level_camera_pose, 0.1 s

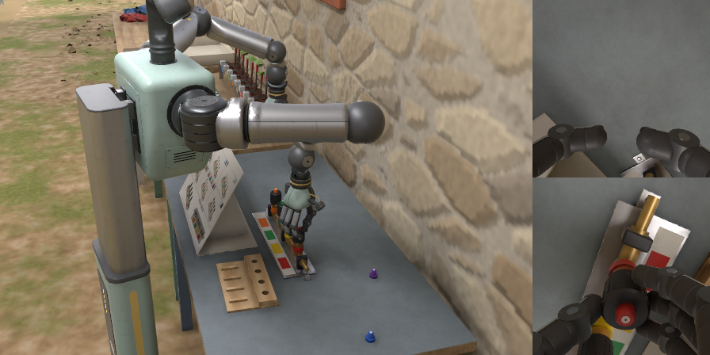R 94 892 1423, 0 100 -1, -75 -1 -66, 31, tips 0 -22 145, 23 17 146, 0 27 147, -23 18 145. L 37 808 1943, 1 100 0, 91 -1 -41, 20, tips 0 20 129, 23 -102 129, 0 -18 130, -23 -102 129. Base. Camera 1006, 0 45 89, 100 0 0
R524723606500600499425499434031t500500500i500500500m500500500r500500500 L509702736501600500591499459020t500500500i500500500m500500500r500500500 B500500500

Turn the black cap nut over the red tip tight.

R524723606500600499403500475016t500505498i500500499m500492498
